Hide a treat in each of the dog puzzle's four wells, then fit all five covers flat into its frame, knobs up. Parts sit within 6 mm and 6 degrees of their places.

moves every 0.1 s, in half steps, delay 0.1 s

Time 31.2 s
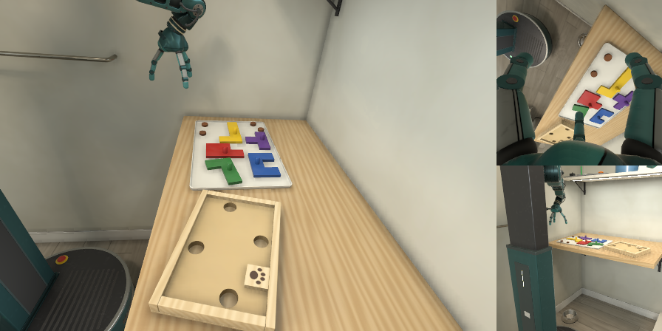C534 R437562475500600500599500511148t500416653i573542653m427542653e408485434

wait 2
R504502499500502500500
R509506495500506498500
R515512493498510498500
R522514492499514496500
R525522486499518496500
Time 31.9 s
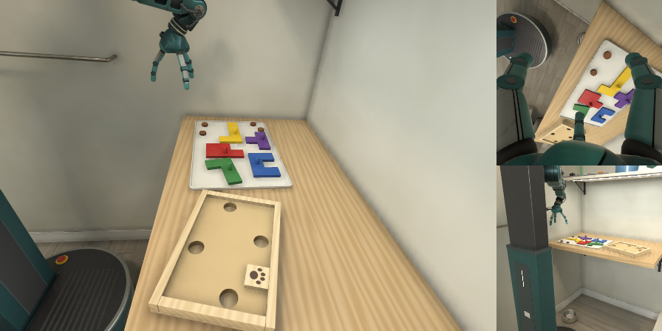C534 R439563474501600500600499507148t500416653i573542653m427542653e409487433

R529522483499520494500e509532483
R532526477499524494500e508548479
R533528473499528494500e505558472
R534530469499532494500
R531532463499534494500
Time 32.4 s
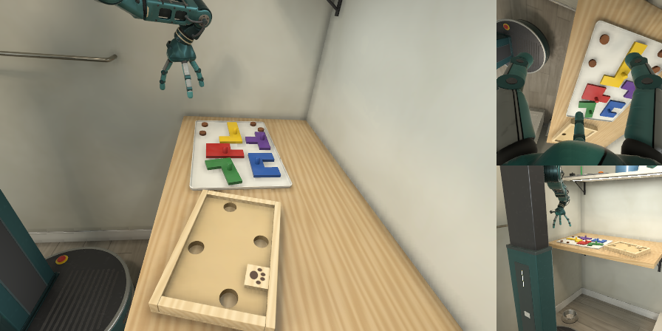C534 R447570469505600498599494487148t500416653i573542653m427542653e410499427

R528532458499536494500
R523532451499538494500
R519530447499540494500
R512530443501540496500
R504526440502540498500
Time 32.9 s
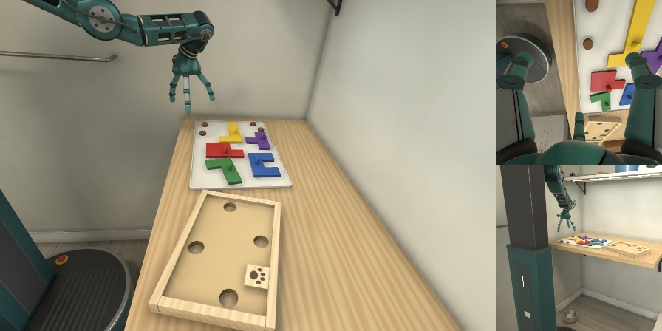C534 R454578457509599494588489455148t500416653i573542653m427542653e408517417

R495524436502542498500
R487520437502542498500
R478518437502540498500
R474512439502540500500
R468510440504540503500
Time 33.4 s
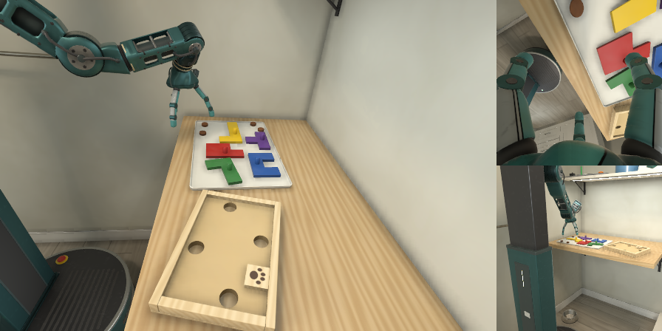C534 R452584441508599493565489425148t500416653i573542653m427542653e400536403

R463506443504536503500
R457504446504534503500
R456500452504532503500
R455496458504530503500
R455494464506526503500
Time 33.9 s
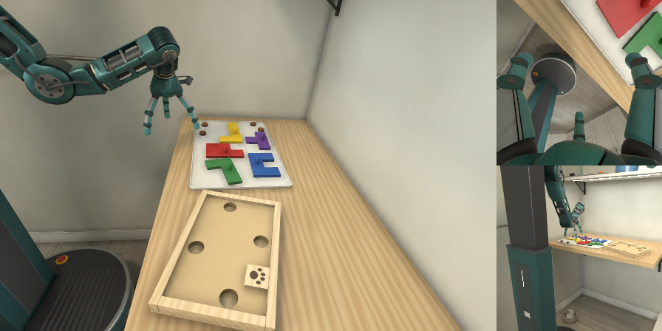C534 R441585426504600495537494407148t500416653i573542653m427542653e387548391

R457494466506524503500
R460494471504520503500
R465494478503518505500
R471494483501514504500
R478496486502512502500
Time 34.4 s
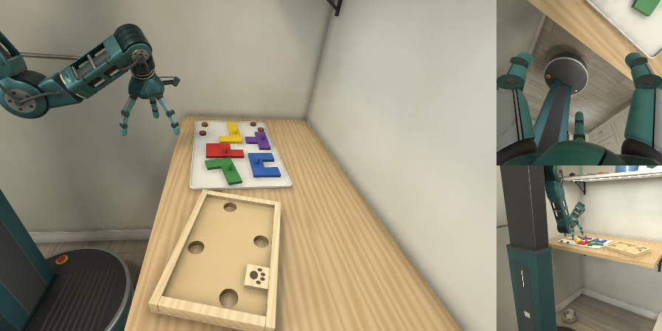C534 R430583418501600499517499401148t500416653i573542653m427542653e376555385

R483498491
R490498496502504500500
hold
hold
hold
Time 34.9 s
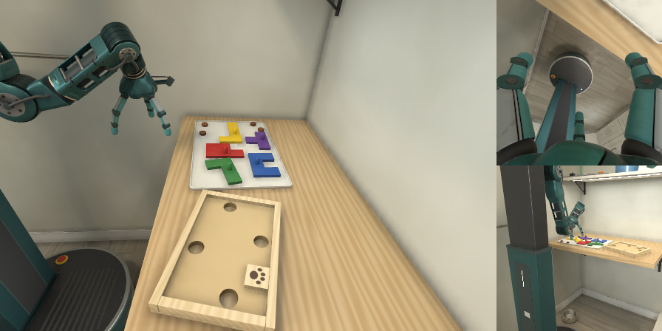C534 R427583416500600501511500401148t500416653i573542653m427542653e372556383

B503500502
B512500508
B525500516
B537501523
B547501530
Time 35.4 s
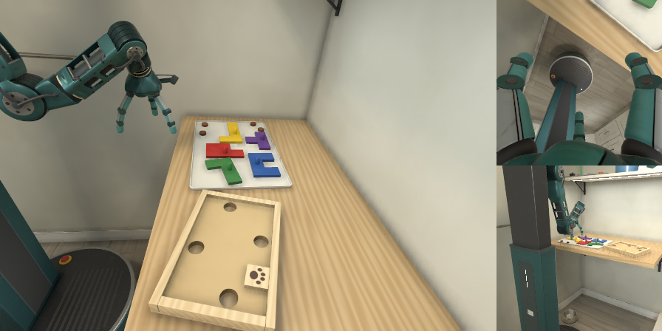C534 R431582419501600501514500401148t500416653i573542653m427542653e377556385

B556502535
B562502538
B566502540
B566502541
B565503542
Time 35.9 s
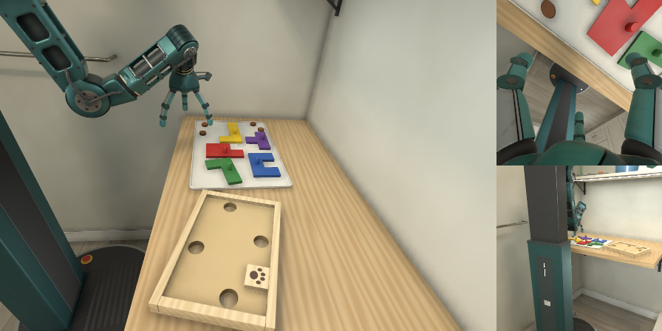C534 R456583439500600500527500404148t500416653i573542653m427542653e404556396

B561502539
B555502532
B547501528
B536501522
B523501514
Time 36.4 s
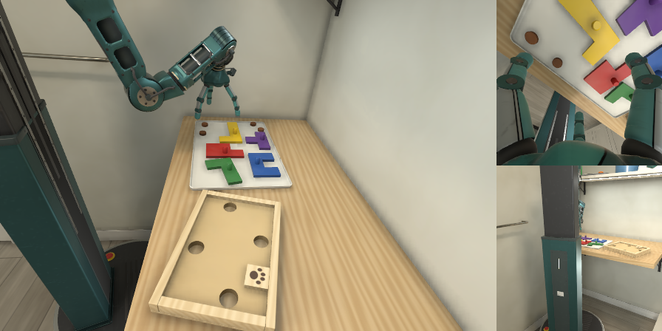C534 R476583460500600500539500408148t500416653i573542653m427542653e431556412

B511500507
hold
hold
hold
hold
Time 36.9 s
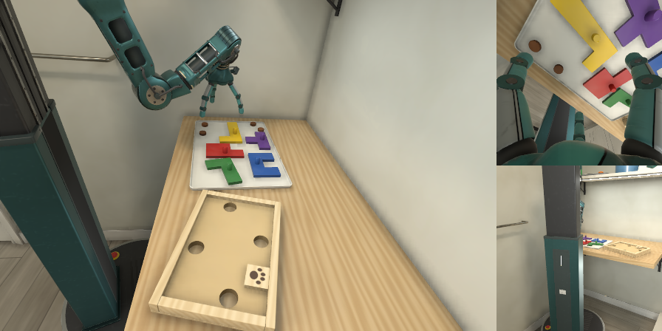C534 R477583463500600500541500409148t500416653i573542653m427542653e436556415

R504502501
hold
hold
hold
R485500504500496500500t500504500i496498500m504498500
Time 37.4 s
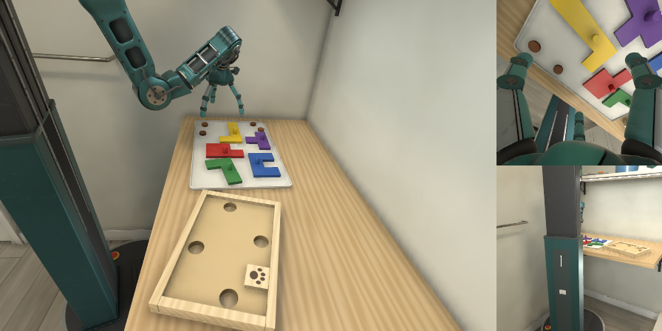C534 R478583463500600500541500409148t500416653i573542653m427542653e436556415

R472500507500494500500t500510500i492495500m508495500
R466500510500492500500t500512500i490494500m510494500
R466500510500492500500t500510500i491495500m509495500
R466502510500492500500t500507500i491495500m509495500
R466504508500492500500t500505500i491495500m509495500
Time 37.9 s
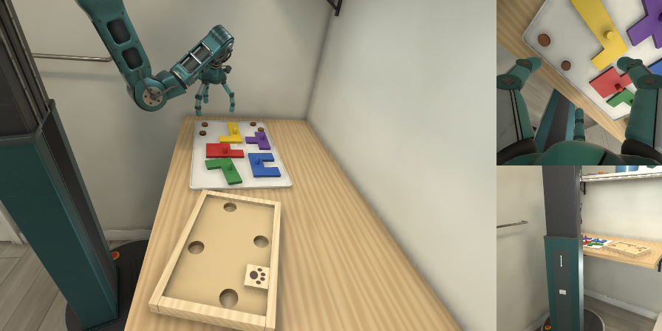C534 R470583465500600500546500411125t500429653i561535653m439535653e432557415

R470512509500492500500t500505500i491495500m509495500
R474520508500494500500t500506500i491495500m509495500
R479526504500496500500t500507500i490494500m510494500
R483530505500496500500t500508500i490494500m510494500
R487534504t500508500i490494500m510494500
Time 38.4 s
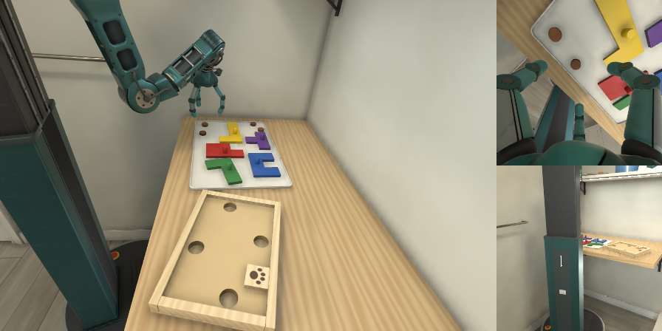C534 R463587467501600500551500414098t500438653i548528653m452528653e428558413

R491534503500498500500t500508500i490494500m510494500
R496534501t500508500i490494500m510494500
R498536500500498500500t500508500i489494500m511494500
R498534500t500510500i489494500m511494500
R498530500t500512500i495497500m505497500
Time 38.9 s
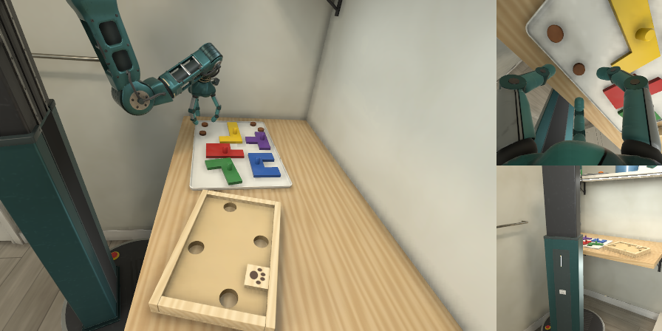C534 R462597467500600500553499415067t500451653i533519653m467519653e424559411

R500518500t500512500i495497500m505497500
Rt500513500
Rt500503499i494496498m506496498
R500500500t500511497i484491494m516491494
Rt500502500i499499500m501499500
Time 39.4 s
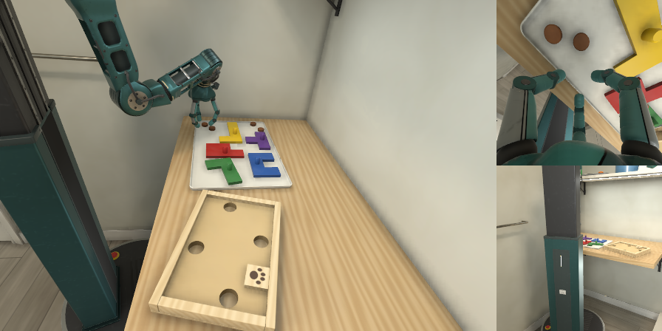C534 R462600467500600500553500415045t500466652i525514652m475514652e423559410

R500500502t500508498i494497498m506497498
R506488511500504500500t500499501i507504503m493504503
R516476527500510500500t500500501i502501502m498501502
R530486550500520500500t500502501i502501502m498501502
R541508566500526500500
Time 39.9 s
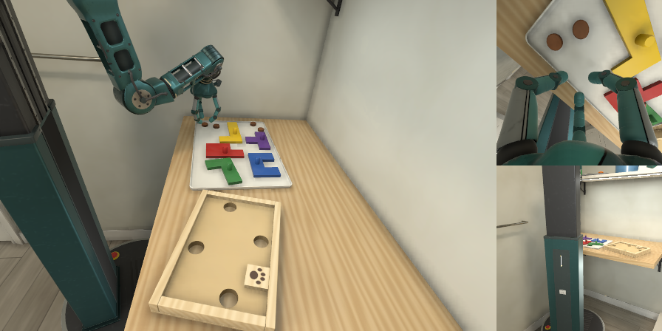C534 R464597471500600500548500412038t500470652i523513652m477513652e425559412

R533526554500520500500t500503499i495497498m505497498
R518536527502510500500t500501500i499500500m501500500
R505530507t500501500
Rt500501501i502501501m498501501
hold
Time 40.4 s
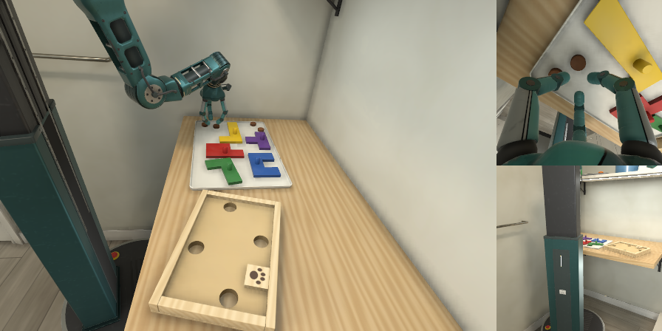C534 R469604481500600500537500407033t500474652i521512652m479512652e430557418

R500500500
R502500502t500499500i502501500m498501500
R506498511t500496500i504502500m497502500
R514494523t500499500i501501500m499501500
R518496527t500497500i503502500m497502500
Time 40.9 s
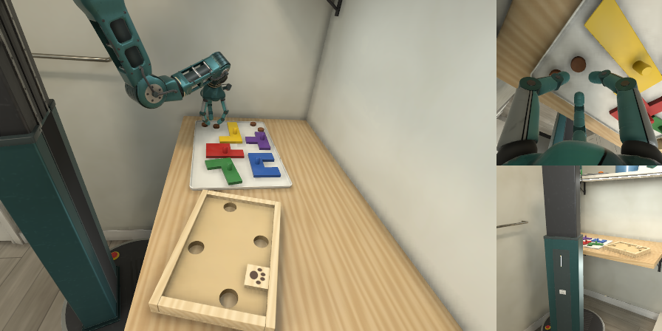C534 R470603482500600500537500407038t500473653i523514653m477513653e431557418

R514502525m498501500
R508504514
R503502505
hold
hold
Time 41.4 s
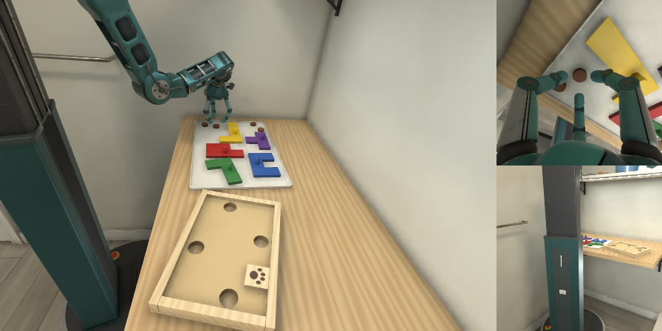C534 R473604486500600500537500407042t500471653i526515653m475515653e434555422

R502510500
R504522501
R502526500
R500524500
R500520500
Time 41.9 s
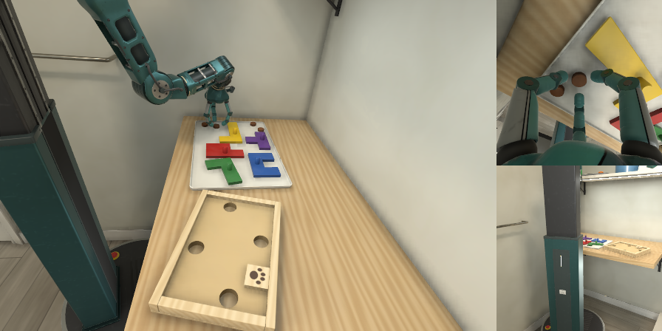C534 R473608486500600500537500407042t500471653i526515653m475515653e434555422

R500514500t500503500i497498500m503498500
R500508500t500509500i493496500m508496500
R500504500t500512500i489494500m511494500
Rt500502499i497498499m503498499
Rt500506498i492495497m508496497
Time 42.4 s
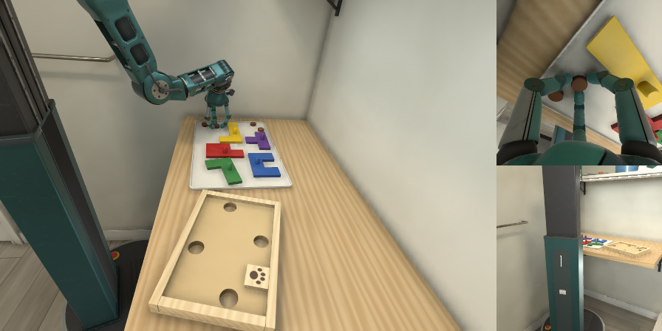C534 R473610486500600500537500407026t500480653i519511653m482511653e434555422

Rt500509496i488493494m512493494
R500498500t500512495i486492493m514492493
R500488500
R500474498500502500500m511494495
R502458490500504500500m509495496
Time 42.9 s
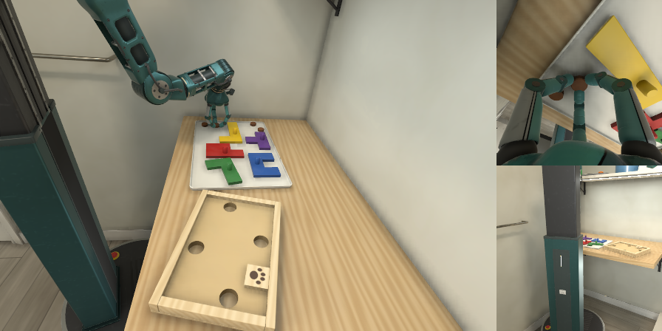C534 R473609486500600500537500407021t500481652i517510651m485508651e434555422

R504452474500510500500
R510456445500520500500
R514464417500530500500
R517476399498536500500
R518490396498536500500
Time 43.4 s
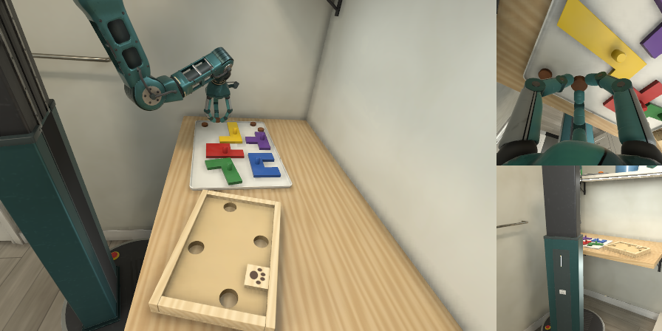C534 R476598473500600501521501402021t500481651i517510651m485509651e431557416

R518498396498538502500
R518500396500538502500
R518500396498538500500
R518502396498538500500
R518502396498538500500
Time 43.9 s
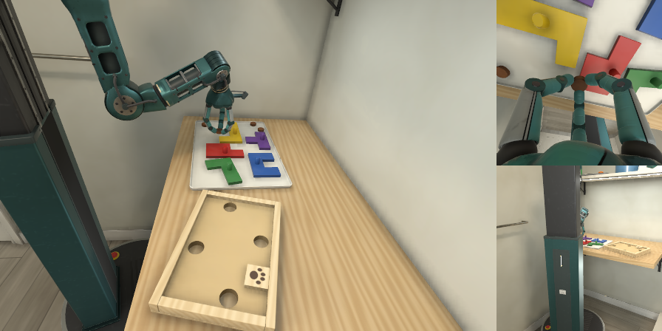C534 R480597445500600501486501401021t500481651i517510651m485509651e421560404

R520502394498538500500
R520500394498538500500
R518500396498538500500
R518502396498538500500
R520502394498538500500i488492494m510495495
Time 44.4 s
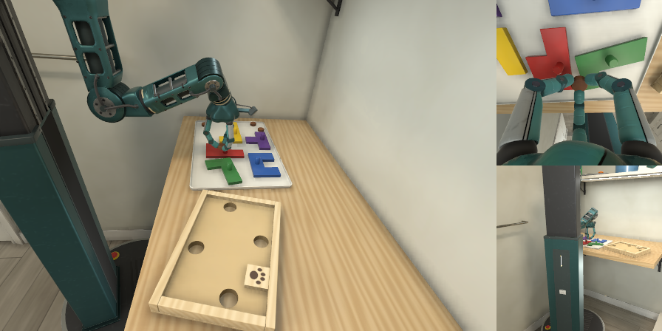C534 R485597418500600501453501412021t500481651i517510651m485509651e414560400

R520502394498538500500i488492494
R520500394496538499500i488492494
R520500394496538499500i489492494
R520500394498538500500i489492494m511494494
R520500394498538500500i489492494
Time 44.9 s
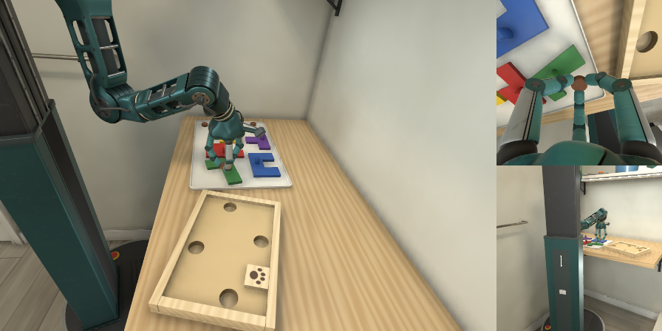C534 R490597390500600501426501433021t500481651i517510651m484509652e417560399

R520502394498536502500i489492494m512494494
R520504396498536502500i489492494
R518508406498534500500i489492494m513493494
R514520433498524500500i489492494
R506528465498512500500i489492494m513493493
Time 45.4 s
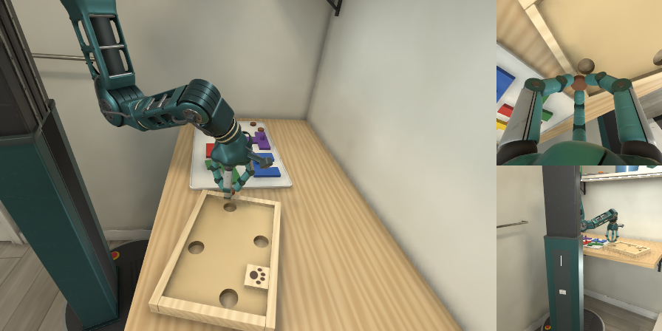C534 R495599364500600501408500460023t500481651i517510651m483510652e425559392

R502520486
R500508498498502500500
hold
hold
R502508500
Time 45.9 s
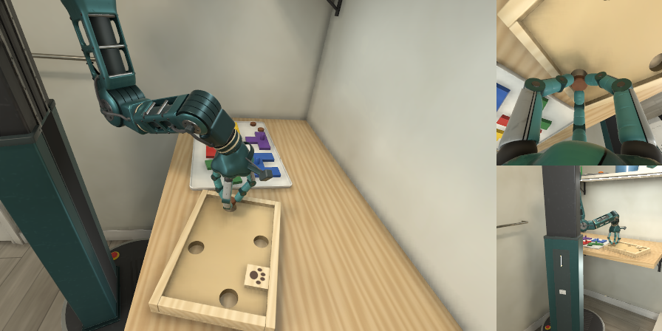C534 R495602361500600500407500463023t500481651i517510651m483510652e426559391

R504516501
R504518503
R502514502t500507497i491494496m511494495
R500508502t500502499i497498499m504498499
R500502500t500499500i501500500m499500500
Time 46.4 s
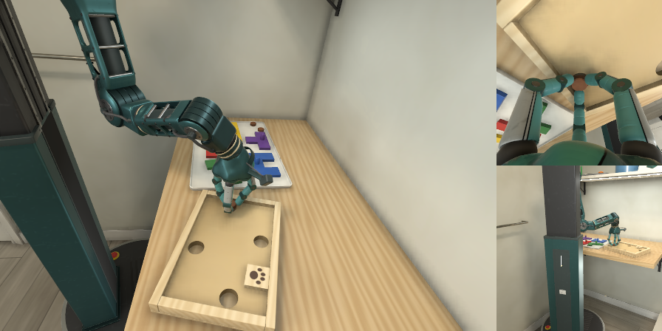C534 R496606361500600500407500463023t500481652i517510651m483510652e426559391

Rt500499500i501501500m499501500
Rt500498500i502501500m498501500
Rt500498500
R500500500m499501500
Ri501501500m498501500
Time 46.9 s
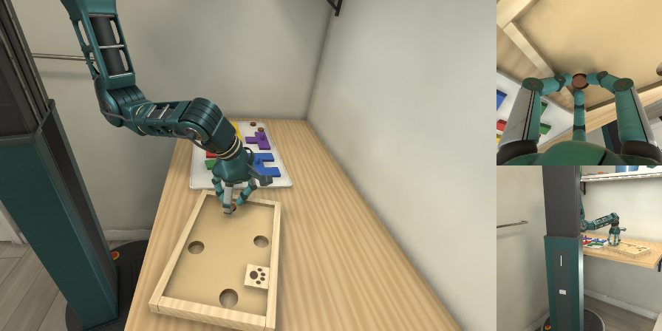C534 R496606361500600500407500463028t500478652i519511652m480511653e426559392

R500496500t500499500
R497476504t500499500
R496456513500498500500t500499500i501501500
R488462549500490500500t500499501
R478478583500482500500t500499501
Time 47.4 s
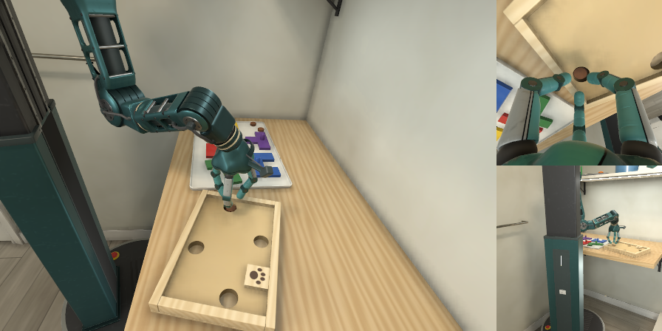C534 R495600363500600500407500462031t500476652i520512652m479512653e426559392

R470490604500480500500i501501501
R469496608502480500500t500499500
R469500608502478500500
R469500606502478500500
R469500606502478500500
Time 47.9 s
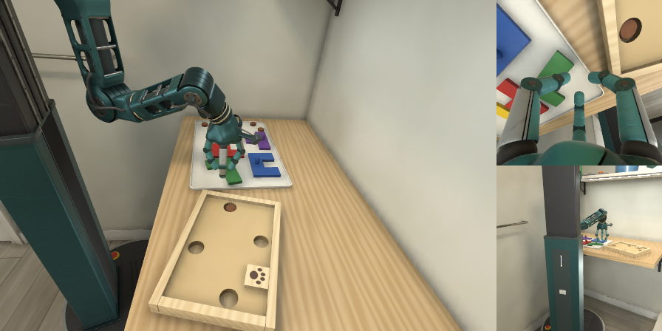C534 R488598390500600499416500445034t500475653i522513653m479512653e414560400

R469502606502478500500
R471502607502480500500
R471500607502480500500
R471500609502478500500
R471500609502478500500
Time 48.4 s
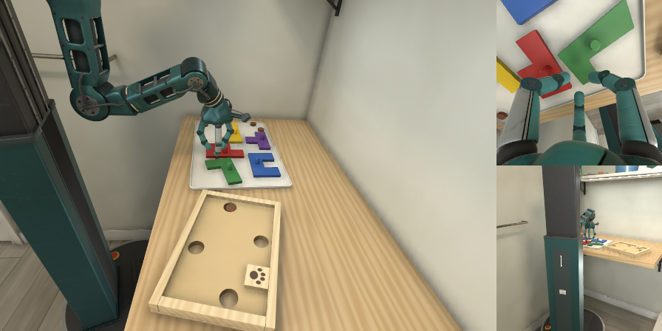C534 R480598419500600499428500430034t500475653i522513653m479512653e405560400

R471500607502480500500
R471500607502480500500
R471500609502478500500
R471500609502478500500
R471500609502480500500
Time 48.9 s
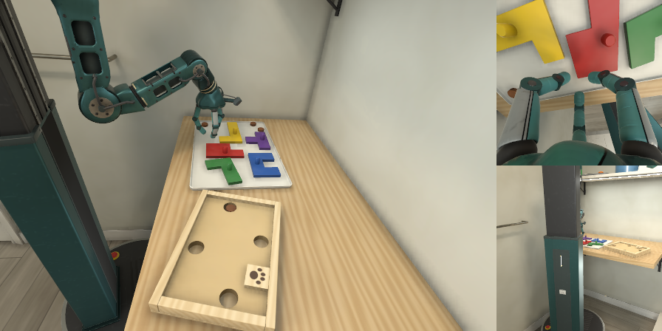C534 R472598447500600499444500417034t500475653i522513653m479512653e408560398

R471500609502480500500
R471500609502478500500
R471500609502478500500
R472504605502480500500
R475510597502482500500
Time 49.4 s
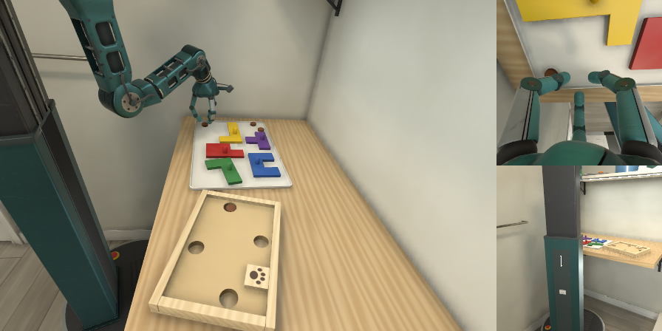C534 R464598475501600499460500408034t500475653i522513653m479512653e418560407

R482524568502486500500
R492532537502492500500
R498524512
hold
hold
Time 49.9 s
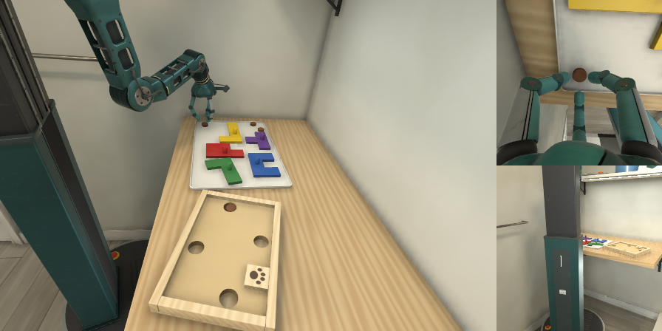C534 R460604488501600500469500405034t500475653i522513653m479512653e422559415

hold
R502510500
R504520503
R502526500
R502524500
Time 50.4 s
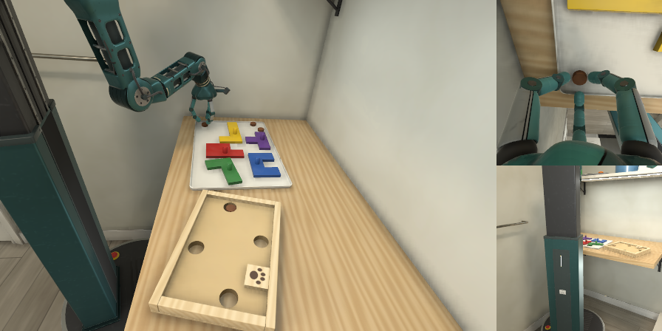C534 R461606488500600500468500405034t500475653i522513653m479512653e422559415

R500520498
R500514500t500503500i497498500m503498500
R500508500t500505500i495497500m505497500
R500504500t500505500
R500502500t500505500i495497500m505497500
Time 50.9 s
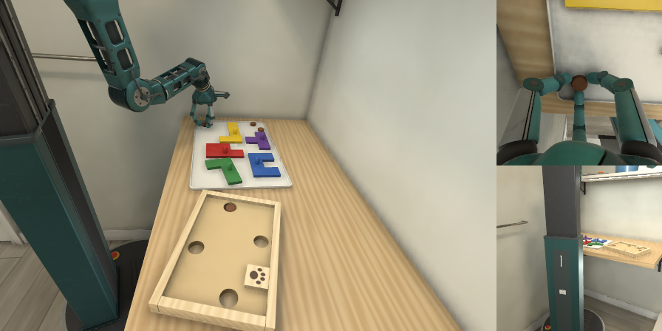C534 R461610488501600500468500405027t500478653i519511653m481511653e421559414

Rt500501499i498499499m502499499
Rt500505497i493496496m507496496
R500500500t500509495i488493493m512493493
R500488500t500511495i485492492m514492492
R500474498i486492493m513492493
R504460490500502500500
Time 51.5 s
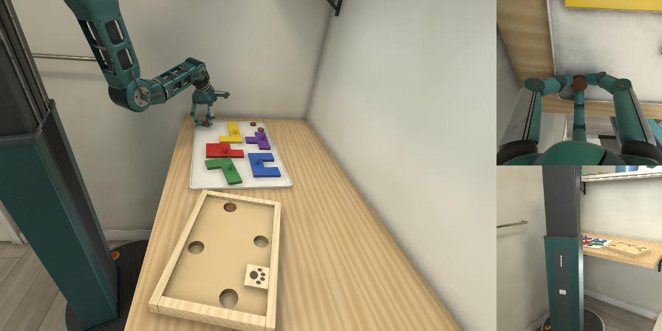C534 R461609488501600500468500405023t500480652i517510652m483510652e421559414

R510452477500506502500
R521454449500514502500
R532462422500520500500
R536478407498526500500
R537490401498528500500
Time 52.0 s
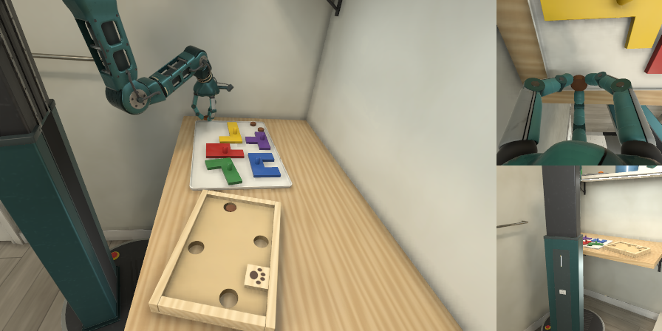C534 R465599478500600501460501408023t500480652i517510652m483510652e420560410

R536498399498528500500
R532500396498528500500
R530500398498526500500
R528500397498526500500
R526502395498526500500
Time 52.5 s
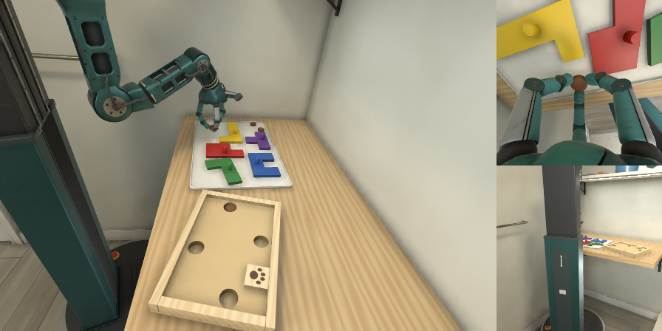C534 R474597451500600501438500421023t500480652i517510652m484510652e412560400

R525502393498526500500
R524500395498526500500
R522500396498526500500
R518502394498526500500
R514502393498526500500
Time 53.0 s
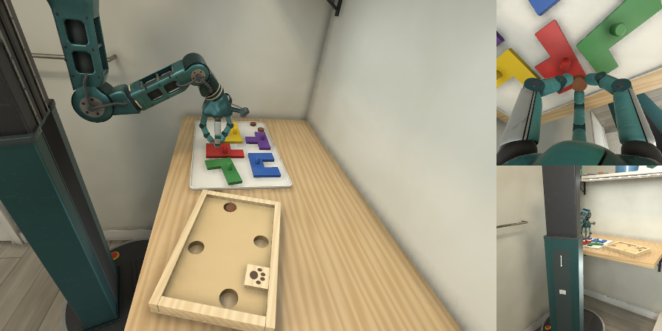C534 R480597424500600501421500438023t500480652i517510652m484509652e405560399

R512500393498526500500
R512500393498524500500
R510502392498524500500
R509502392498526500500
R505500391498526500500
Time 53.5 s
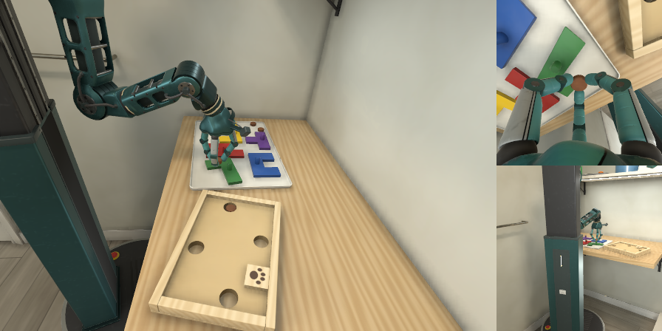C534 R483597395500600501409500458023t500480652i517510652m484509652e406560402

R503500391498526500500
R501500391498526500500
R499500390498526502500
R497500390498528502500
R494500391498528500500
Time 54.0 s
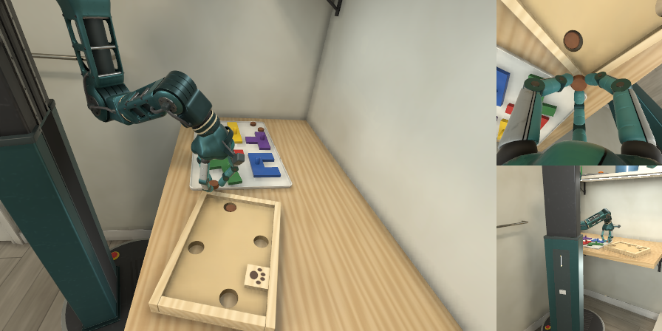C534 R483597367500600501402500481023t500480652i517510652m484509652e415560399

R490500391498526500500
R488502394498526502500
R487504396498528502500
R486508404498526500500t500511496i487491494m512492494
R489518433498518500500i488491494m512492494
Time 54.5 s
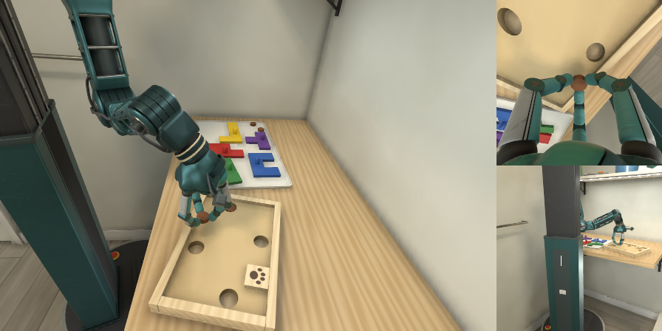C534 R481598339500600501400500506023t500480652i517510652m484509652e423559388

R494528464498510500500i488491494m512492494
R498522489t500511495i487491493m512492494
Ri487491493m512492494
R500500502i487491493m512492494
Ri488491493m512492494
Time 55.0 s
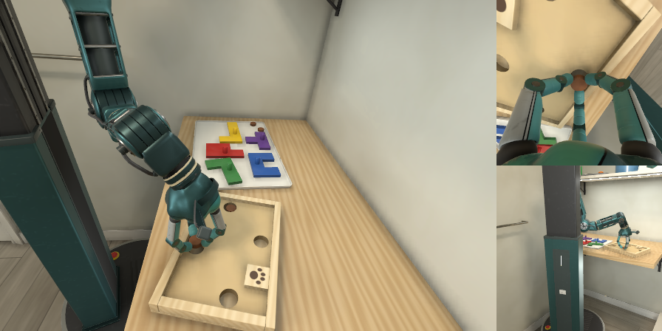C534 R479602329500600500401500515023t500480652i517510652m484509652e424558384

R500502500i488491493m512492494
R500510500i488491493m512492494
R502516500i488491493m512492494
R502516500i488491493m512492494
R500514500t500508496i491493495m509494495
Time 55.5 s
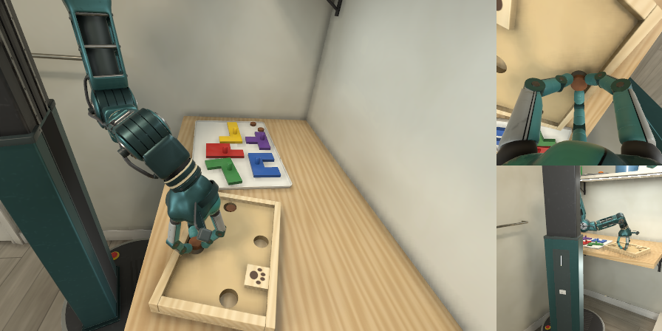C534 R479604329500600500401500515023t500480652i517510652m484509652e424558385

Rt500503499i497498499m503498499
Rt500499500i501500500m499500500
Rt500499500i501501500m499501500
Rt500498500i502501500m498501500
Rt500498500i502501500m498501500
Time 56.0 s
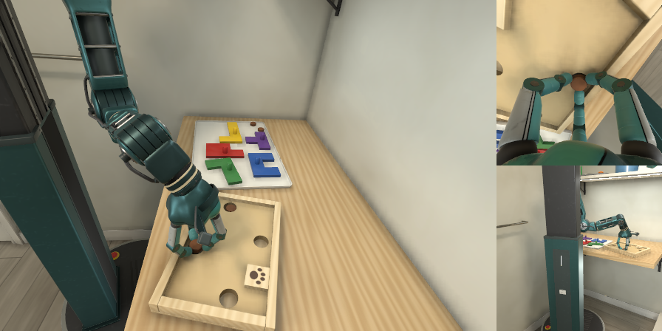C534 R479606329500600500401500515026t500478652i518511652m482510652e424558385

Rt500497500i503502500m498501500
Rt500498500
hold
hold
R502496500
R502478502
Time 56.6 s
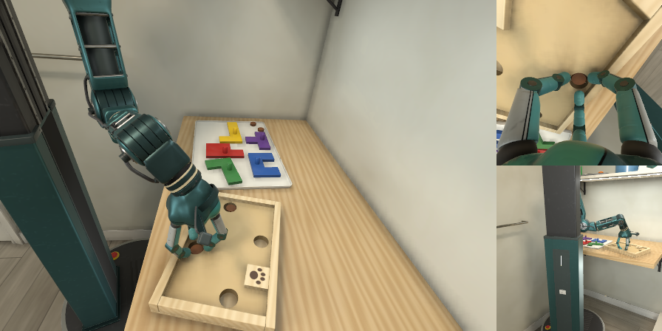C534 R479606329500600500401500515032t500475652i521512652m480512652e424558385

R504458513500496500500m499501500
R512460547500488500500
R521476581500480500500
R525490600500474502500m499501500
R526496606500474502500
